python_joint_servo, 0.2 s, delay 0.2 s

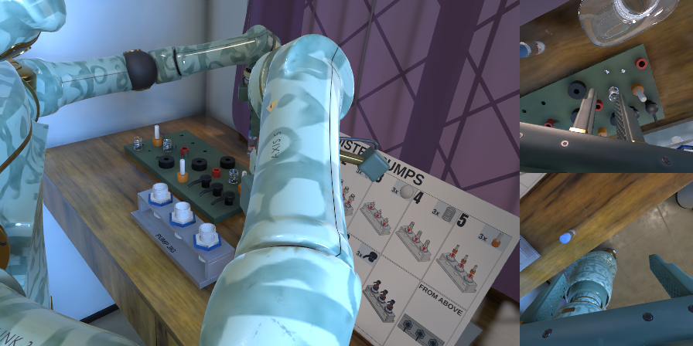R joints 126 53 -82 116 -117 134 -163, 441 -233 283, 0 0 -100, 0 -100 0, 110. L joints 95 44 -62 66 124 -134 54, 629 380 160, 0 0 -100, -24 -97 0, 24. Torso joints 198. Base. Camera 275 -570 614, 32 80 -50, 94 -33 8
right.servo_j([2.194, 0.930, -1.437, 2.024, -2.047, 2.341, -2.846])
right.gripper.move(0.110)
left.servo_j([1.665, 0.768, -1.089, 1.146, 2.172, -2.339, 0.935])
left.gripper.move(0.024)
torso.move(0.198)
base.move(0.000, 0.000, 0.000)

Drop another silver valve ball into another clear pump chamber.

left.servo_j([1.485, 0.764, -1.039, 1.159, 1.959, -2.130, 0.791])
